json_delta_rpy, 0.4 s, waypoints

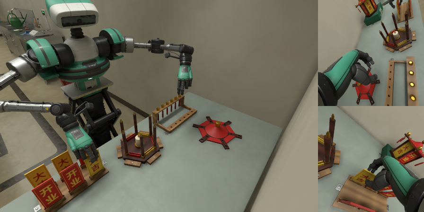R 491 -269 137, 8 1 -100, 100 -2 8, 28, tips 15 25 124, 24 68 126, 6 68 125, -10 40 66, -21 39 60. L 536 272 242, 0 0 -100, -58 81 0, 34, tips 15 -22 124, 24 -71 125, 6 -71 126, -10 -40 66, -21 -39 59. Base. Camera 1018 -415 689, -57 61 -55, 73 68 -1

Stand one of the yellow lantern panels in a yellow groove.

{"right": {"position": {"x": 0.2, "y": 0.0, "z": 0.1}, "rotation": {"roll": 0.0, "pitch": 0.1, "yaw": 0.7}, "grip": 0.14, "thumb": {"thumb_x": 0.1, "thumb_y": 7.3, "thumb_z": 0.0}, "index": {"index_x": 0.0, "index_y": -10.2, "index_z": 0.1}, "middle": {"middle_x": 0.0, "middle_y": -8.5, "middle_z": 0.1}, "ring": {"ring_x": -0.1, "ring_y": 0.0, "ring_z": 0.5}, "little": {"little_x": 0.6, "little_y": 0.1, "little_z": 0.3}}, "left": {"position": {"x": -0.6, "y": -0.7, "z": 0.2}, "thumb": {"thumb_x": -0.3, "thumb_y": 0.5, "thumb_z": 0.0}, "index": {"index_x": 0.6, "index_y": -0.4, "index_z": 0.8}, "middle": {"middle_x": 0.0, "middle_y": -0.1, "middle_z": 0.0}, "ring": {"ring_x": -0.1, "ring_y": 0.1, "ring_z": -0.5}, "little": {"little_x": -0.4, "little_y": -0.2, "little_z": -1.5}}, "base": {"forward": -0.1, "left": -0.4, "turn_left": 0.0}}
